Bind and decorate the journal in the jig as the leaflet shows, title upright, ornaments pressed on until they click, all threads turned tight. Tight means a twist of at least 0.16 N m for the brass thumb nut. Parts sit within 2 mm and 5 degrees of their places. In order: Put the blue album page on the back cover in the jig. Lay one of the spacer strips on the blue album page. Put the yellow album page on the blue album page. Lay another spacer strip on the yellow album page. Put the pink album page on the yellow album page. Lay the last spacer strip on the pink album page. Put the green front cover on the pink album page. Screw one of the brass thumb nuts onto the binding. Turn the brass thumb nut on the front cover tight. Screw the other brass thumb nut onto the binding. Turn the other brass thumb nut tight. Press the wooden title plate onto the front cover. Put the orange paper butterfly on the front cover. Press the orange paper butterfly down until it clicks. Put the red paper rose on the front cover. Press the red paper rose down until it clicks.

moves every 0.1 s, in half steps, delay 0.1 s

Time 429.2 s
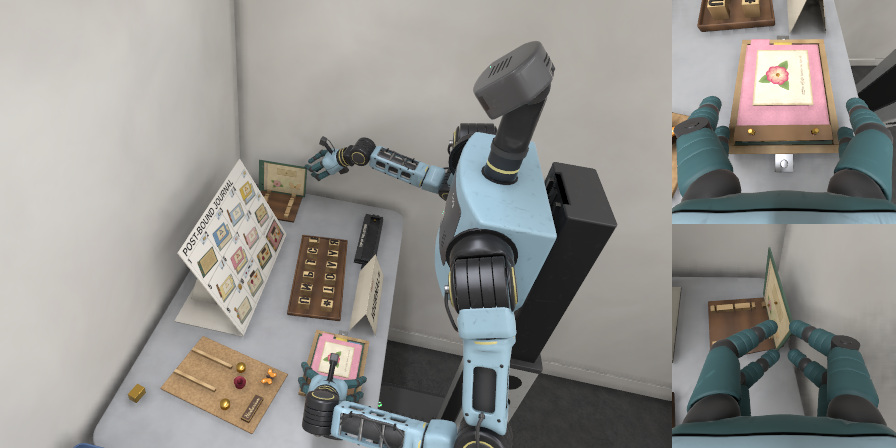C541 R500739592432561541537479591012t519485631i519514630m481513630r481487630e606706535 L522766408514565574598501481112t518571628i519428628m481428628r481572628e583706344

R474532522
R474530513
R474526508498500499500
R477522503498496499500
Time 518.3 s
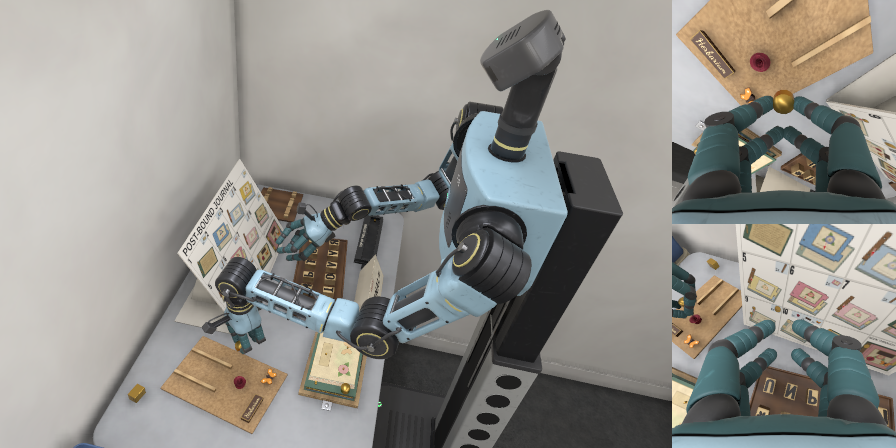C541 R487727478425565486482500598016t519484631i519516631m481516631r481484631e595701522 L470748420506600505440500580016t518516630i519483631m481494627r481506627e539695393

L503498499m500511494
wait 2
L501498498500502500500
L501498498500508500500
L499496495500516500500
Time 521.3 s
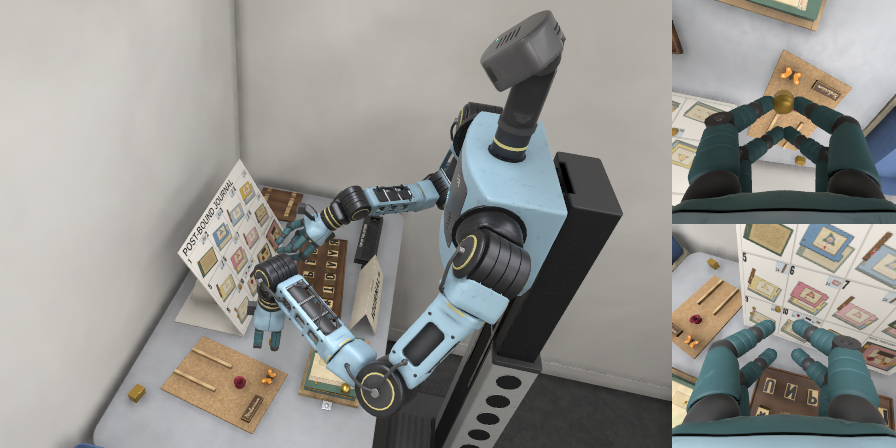C541 R487727478425565486482500598016t519484631i519516631m481516631r481484631e595701522 L483740415491600501494500400016t518515630i519483630m481494627r481506627e543694361

L566508501498640499500e519490455
L567508499498634499500e515488458
L568508497499628497500e513488461
L566508496501620498500e513488466
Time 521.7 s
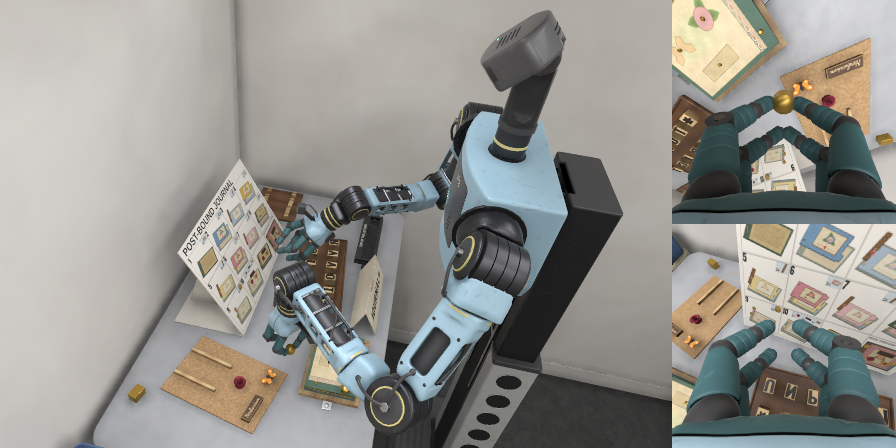C541 R487727478425565486482500598016t519484631i519516631m481516631r481484631e595701522 L495742416494600507421500439016t518515630i519483630m481494627r481506627e546693353

L565508495501612498500e511486469
L560506495500604500500e509486473
L558504496500594500500e507488476
L553504496500586500500e506490481
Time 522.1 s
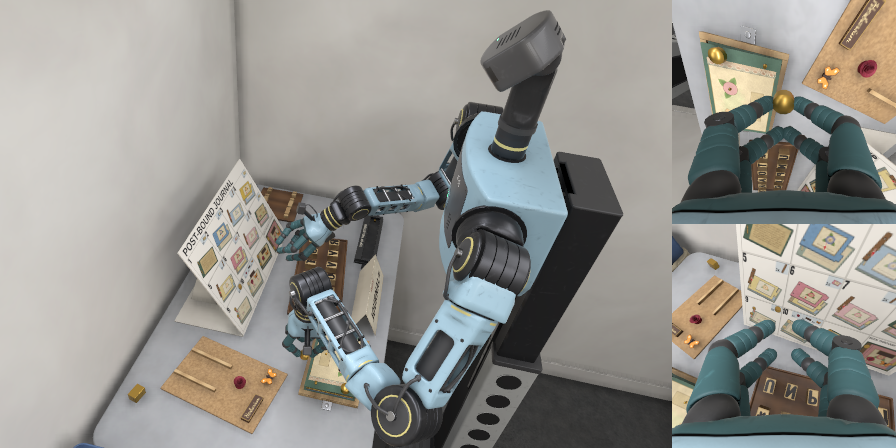C541 R487727478425565486482500598016t519484631i519516631m481516631r481484631e595701522 L506743415500600508400500504016t518515630i519483630m481494627r481506627e548690347

L550504494500574500500e505490482
L542502494498564499500e505492487
L535502495498552499500e503494490
L527500497501540498500e502496492
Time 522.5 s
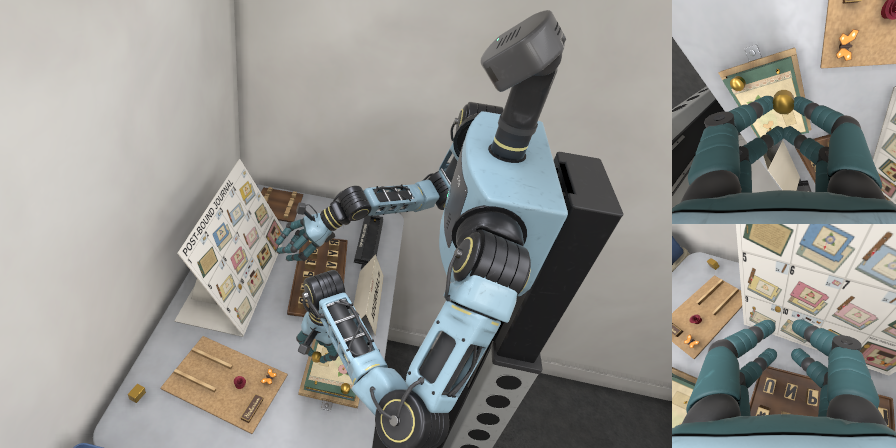C541 R487727478425565486482500598016t519484631i519516631m481516631r481484631e595701522 L514744414504600507413500549016t518515630i519483630m481494627r481506627e550689343

L520500497501528498500
hold
L505500499500506500500
hold
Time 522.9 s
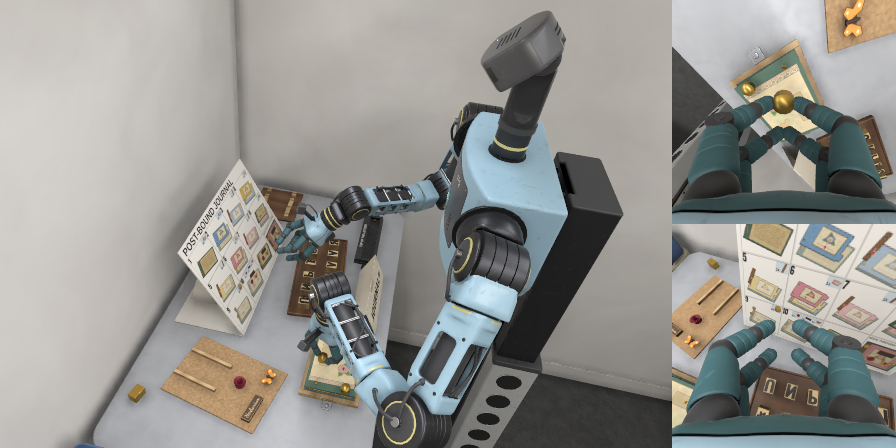C541 R487727478425565486482500598016t519484631i519516631m481516631r481484631e595701522 L518744413506600506424500565016t518515630i519483630m481494627r481506627e550688342

hold
hold
L502514501
L502530501
L502552501499502502500
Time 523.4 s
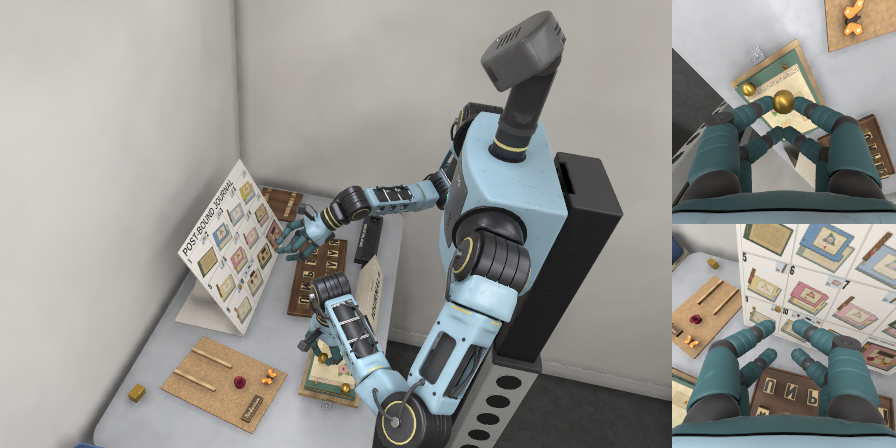C541 R487727478425565486482500598016t519484631i519516631m481516631r481484631e595701522 L518745413506600506424500566016t518515630i519483630m481494627r481506627e550688342

L503564502
L503560499t500487495i500524489
L504544500
L503522499
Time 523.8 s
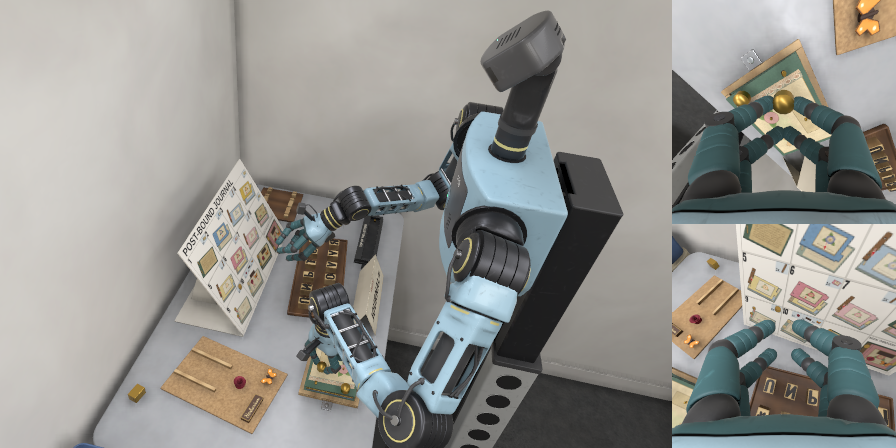C541 R487727478425565486482500598016t519484631i519516631m481516631r481484631e595701522 L518755414506600506425500566016t518515630i519483630m481494627r481506627e551690344

hold
hold
hold
hold
hold
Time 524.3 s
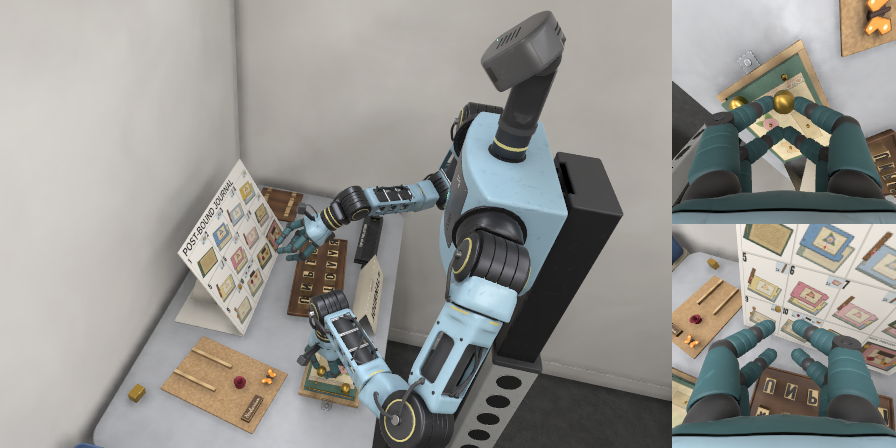C541 R487727478425565486482500598016t519484631i519516631m481516631r481484631e595701522 L518758413505600506425500566016t518515630i519483630m481494627r481506627e552690344

hold
L499498502
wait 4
L501502498
L499506495
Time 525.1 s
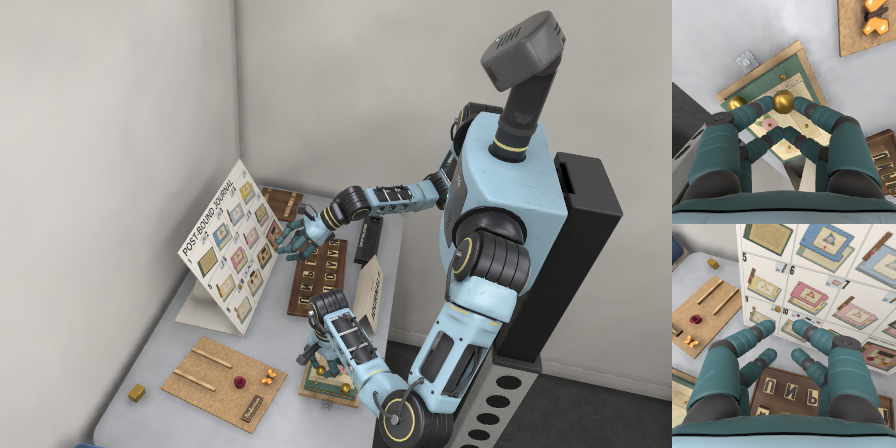C541 R487727478425565486482500598016t519484631i519516631m481516631r481484631e595701522 L518758414505600506425500566016t518515630i519483630m481494627r481506627e551690344

L495512488
L491516483
L490520485
L493520489
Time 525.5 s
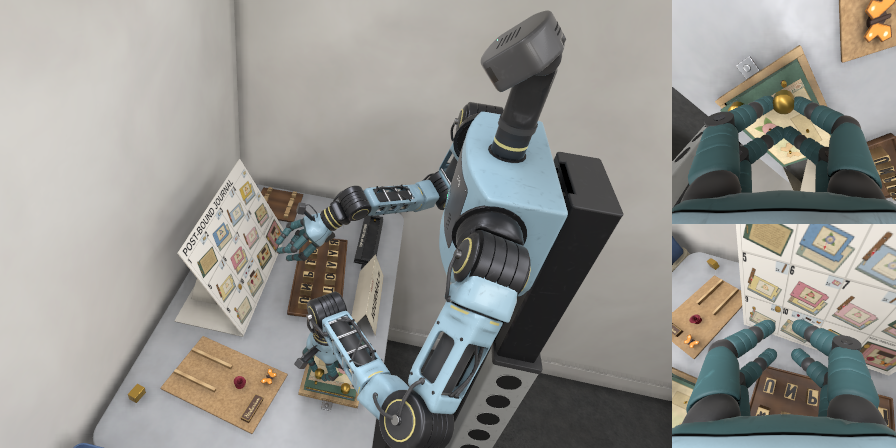C541 R487727478425565486482500598016t519484631i519516631m481516631r481484631e595701522 L517760412505600506425500566016t518515630i519483630m481494627r481506627e552690344

L497518494
L499514497
L501510498
L502506501
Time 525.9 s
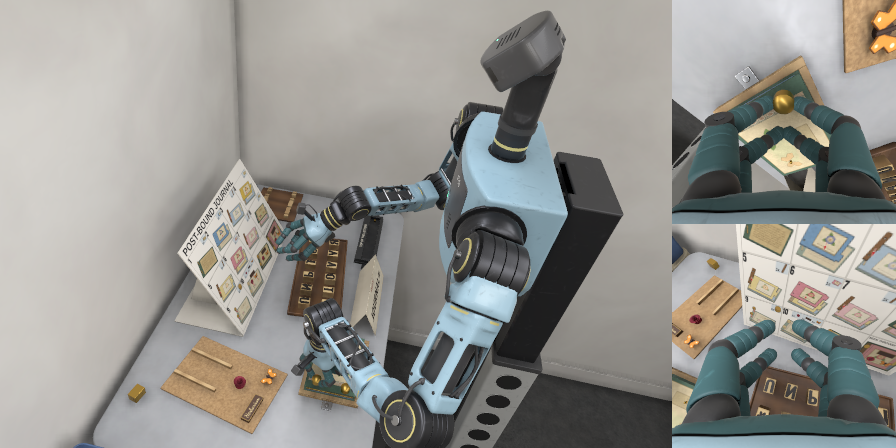C541 R487727478425565486482500598016t519484631i519516631m481516631r481484631e595701522 L516763410505600506425500566016t518515630i519483630m481494627r481506627e552690344

hold
hold
hold
Lt500492498i500517493m500504498r500496498
Lt500496499i500511496m500499501r500501500
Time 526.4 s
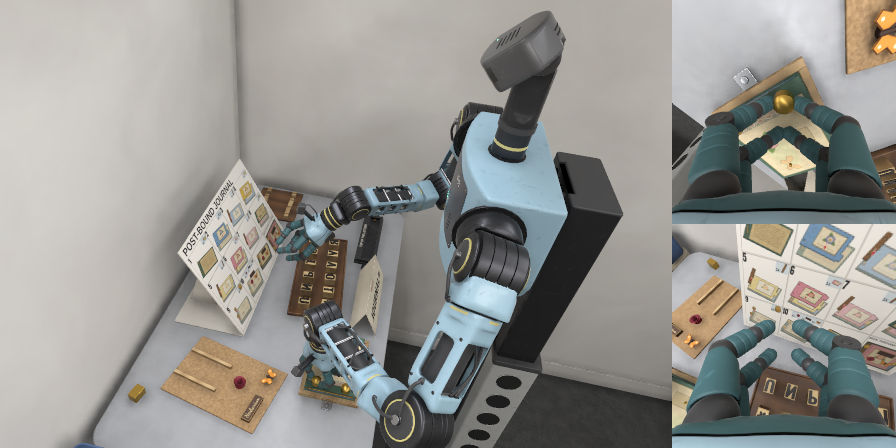C541 R487727478425565486482500598016t519484631i519516631m481516631r481484631e595701522 L516764411505600506425500566016t518516630i519484630m481494627r481506627e552690344

hold
L501500498500512500500i500510496
L504500498500522500500t500494498
L504500498500520500500
hold
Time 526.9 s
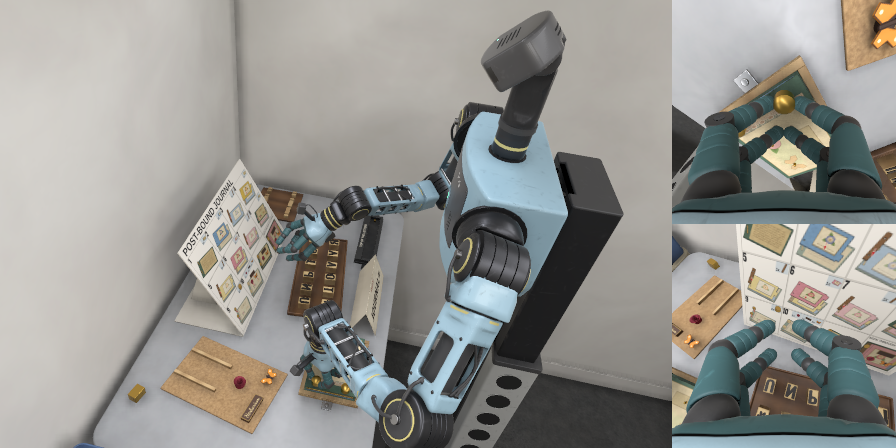C541 R487727478425565486482500598016t519484631i519516631m481516631r481484631e595701522 L516764410506600506430500572017t518517631i519484630m481493628r481507628e551690344

hold
hold
L500500500500494500500t500496499i500508497
L499500502500486500500t500499500i500503499
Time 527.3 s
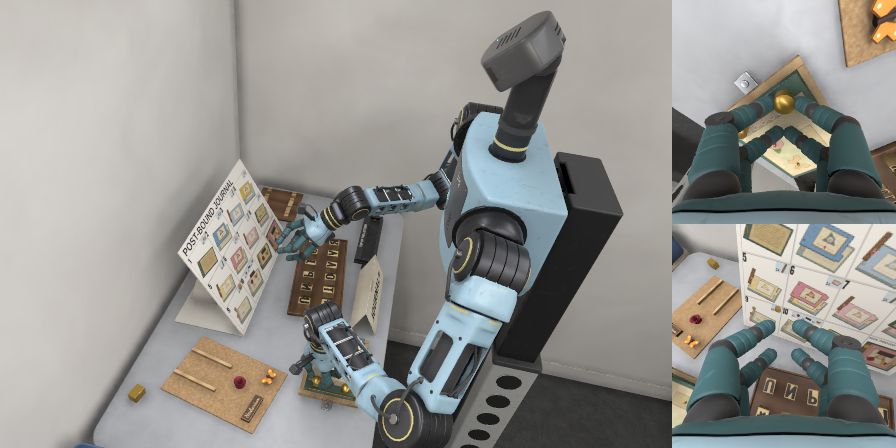C541 R487727478425565486482500598016t519484631i519516631m481516631r481484631e595701522 L516764410506600505432500573017t518517631i519484630m481493628r481507628e551689344

L498500503500468500500t500501500i500499500m500499500r500501500e514512508
L495500504500444500500t500503500i500497500m500497500r500503500
L490500506500410500500t500504500i500496500m500495500r500505500
L484498507500380500500
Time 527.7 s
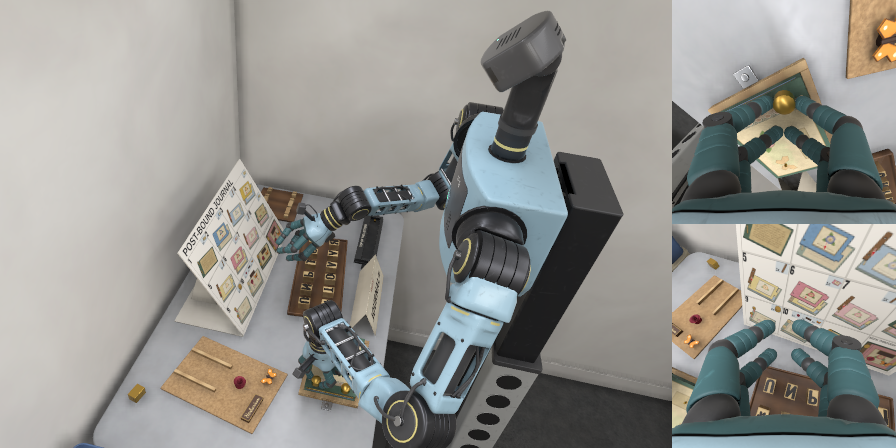C541 R487727478425565486482500598016t519484631i519516631m481516631r481484631e595701522 L515764411505600507417500556022t518519631i519481631m481491628r481509628e553691344

L483498506499362502500i500499500m500496501r500504501e544530527
L480498503497356501500m500493502r500507502e549532535
L481498496498354499500m500492502r500507502e552532539
L482498492500352500500i500499500m500493502r500507502e552530541
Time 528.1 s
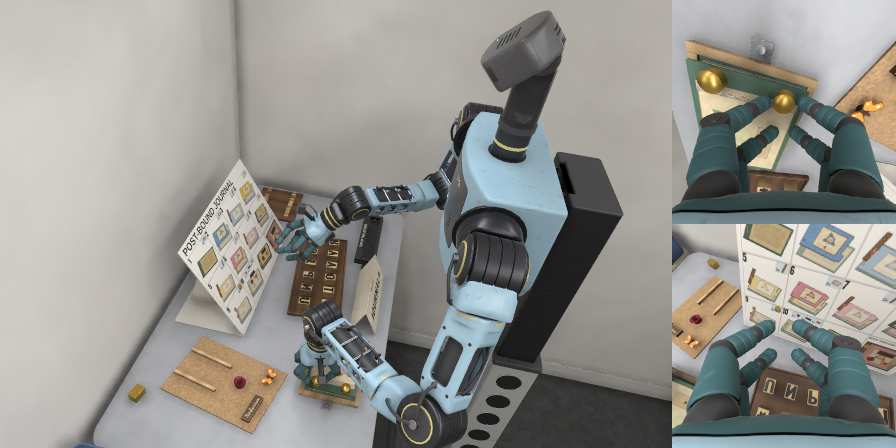C541 R487727478425565486482500598016t519484631i519516631m481516631r481484631e595701522 L512764412499600508402500479026t518521631i519479631m481485629r481515629e560696348

L485498487499352502500m500495501r500505502e555530545
L488498484499352502500m500497501e554528551
L492498482499352502500r500502501e554526558
L496498479499354502500e553522565
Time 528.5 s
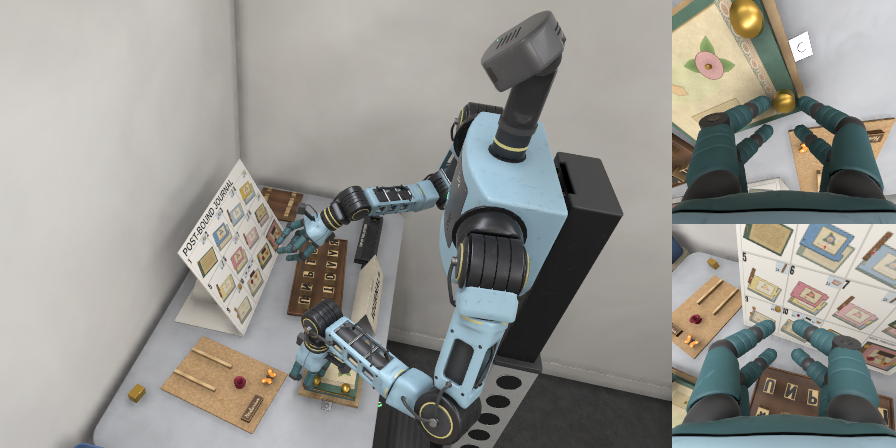C541 R487727478425565486482500598016t519484631i519516631m481516631r481484631e595701522 L509764409493600504455501411027t518521631i519478631m481479631r481520631e569701356

L501500478498354499500r500501500e552518571
L506500478498354499500e550516577
L511500481498352499500
L514498483497352501500
